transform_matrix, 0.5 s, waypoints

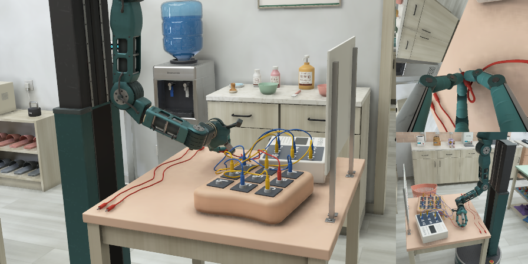R 292 238 40, 9 76 -64, -7 -64 -77, 5, tips 0 -6 148, 11 6 151, -11 6 151. Base. Camera 911 -1449 552, -39 89 -24, 92 39 -4
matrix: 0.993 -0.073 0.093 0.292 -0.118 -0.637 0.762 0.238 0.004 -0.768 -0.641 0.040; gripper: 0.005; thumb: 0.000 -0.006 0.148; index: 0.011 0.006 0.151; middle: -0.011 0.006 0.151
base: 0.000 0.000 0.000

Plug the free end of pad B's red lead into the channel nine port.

matrix: 0.998 -0.040 0.051 0.291 -0.065 -0.639 0.766 0.243 0.002 -0.768 -0.641 0.043; gripper: 0.000; index: 0.001 0.000 0.145; middle: -0.001 0.000 0.145
